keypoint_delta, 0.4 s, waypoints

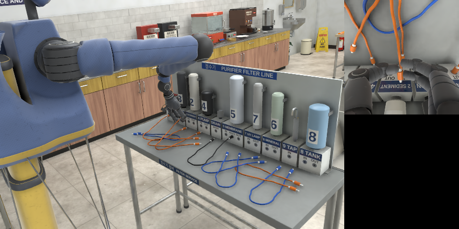R -9 709 1731, 29 93 23, -58 -2 82, 4, tips 0 -17 158, 15 6 160, -15 13 161. Camera 788, -3 36 93, 100 8 0

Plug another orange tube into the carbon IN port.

R449510588468512483473512476t500505497i500497498m500495497
